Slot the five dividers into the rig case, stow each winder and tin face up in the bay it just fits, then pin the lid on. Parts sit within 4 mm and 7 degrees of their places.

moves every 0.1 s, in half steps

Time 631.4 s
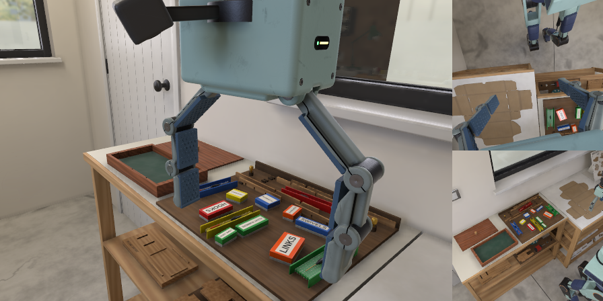C520 R503536305500600501424500565138e420440292

hold
B502501499
B506505498
B512511496
B518517493
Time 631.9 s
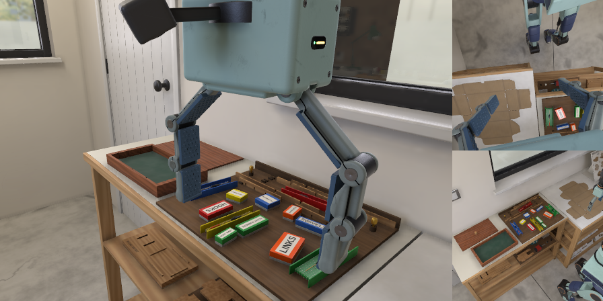C520 R504536309500600501424499565138e420440296

B524521491
B529525489
B533528488
B537531486
B540534485
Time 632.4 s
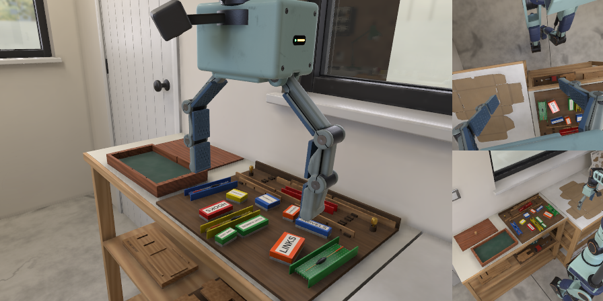C520 R505536328500600501427499569138e421440317

B541535485
B541535485
B541535485
B541535485
B539533486
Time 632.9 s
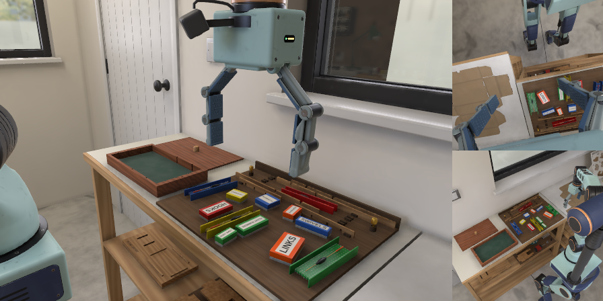C520 R507536350500600501431500572138e423440345

B535530487
B531527488
B527524489
B522519492
B517514494
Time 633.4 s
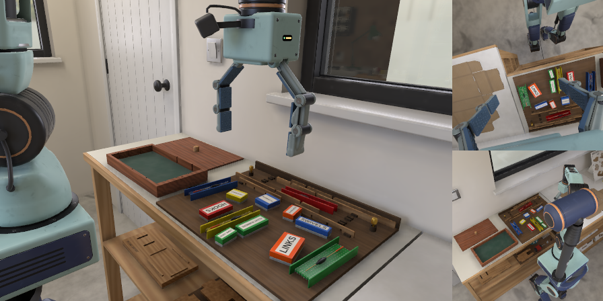C520 R510536368500600500434500575138e426440366

B510509496
B504504498
hold
hold
hold
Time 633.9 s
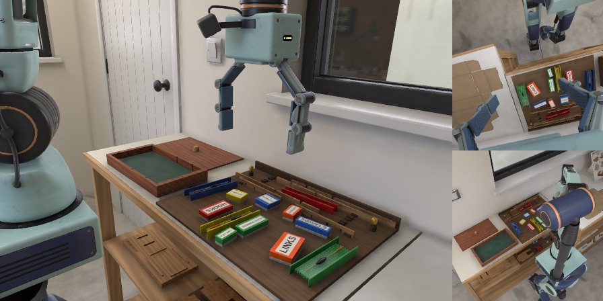C520 R511536369500600501435500576138e426440370

hold
R501506512
R504512524
R507520541500502500500
R508526555500508500500
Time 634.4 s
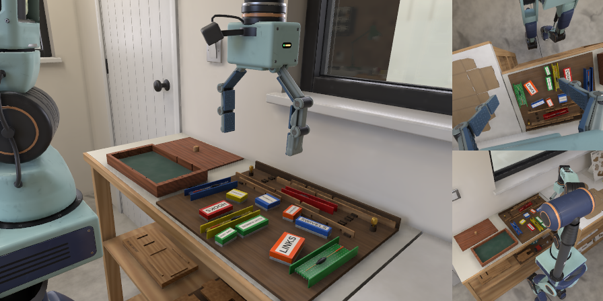C520 R511539376500600501436499577138e428440371

R509532569500516500500
R511534575500524500483
R509534573500532500500
R509532569500536498465
R509530567500536498500
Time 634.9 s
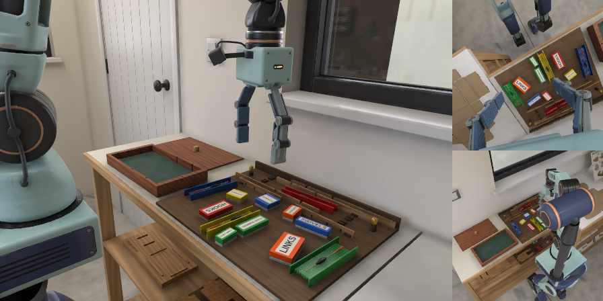C520 R514549395500600500459500591111e435441376

R507530565502536498465
R509530563502536498500
R508530563502538500471
R507530565500538500500
R509530563500536498467
